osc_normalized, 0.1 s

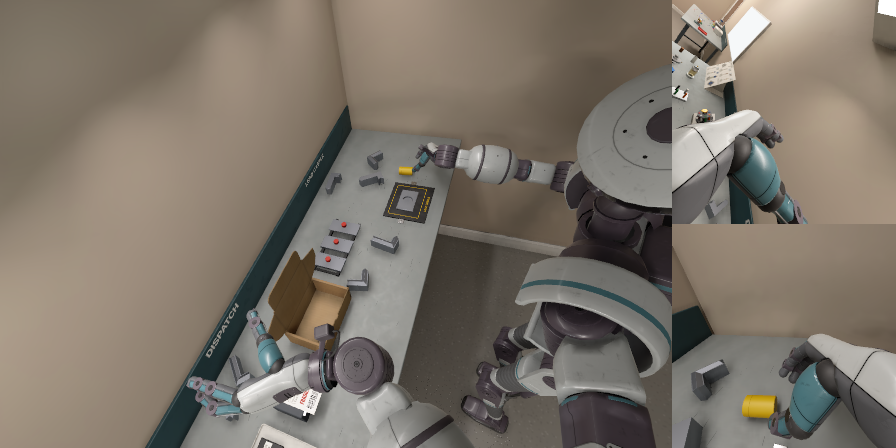R 689 -494 80, 57 11 -81, 18 -98 0, 62, tips 21 17 153, 33 99 155, 9 99 154. L 497 610 620, 99 -5 -15, -4 -99 10, 119, tips 21 14 152, 30 -130 154, 6 -130 154. Base. Camera 135 607 1204, 47 -43 -77, -80 -58 -17

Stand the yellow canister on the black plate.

[0.028, 0.008, -0.001, -0.010, 0.040, 0.014, -0.04, 0.000, 0.000, 0.000, 0.000, 0.000, 0.000, 0.000, 0.000, 0.000, 0.000, 0.000, 0.000, 0.000, 0.000, 0.000, -1.00, 0.000, 0.000, 0.000, 0.000, 0.000, 0.000, 0.000, 0.000, 0.000, 0.000, 0.000, 0.000]
